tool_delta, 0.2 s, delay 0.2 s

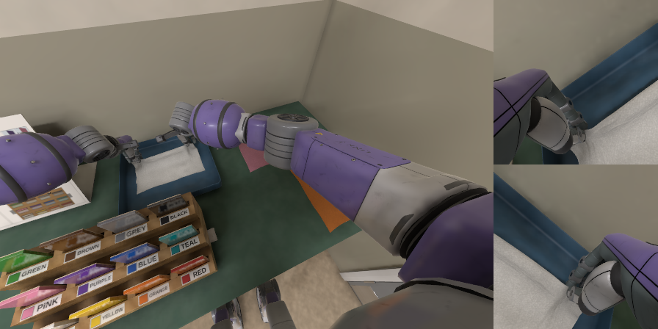R -234 489 441, 0 100 0, -51 0 86, 0, tips 18 49 120, 23 58 126, 5 52 125, -12 49 122. L -405 488 370, -1 100 1, 39 1 -92, 0, tips 14 -40 123, 22 -51 126, 8 -51 126, -12 -47 122. Base. Head -15 55. Camera 542, 0 82 57, 100 0 0

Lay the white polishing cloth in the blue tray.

R498521520500500500500t502521488i497478491m500492495r500500500 L499479519500500500500t505468484i497523489m497511494r500500500 E501500
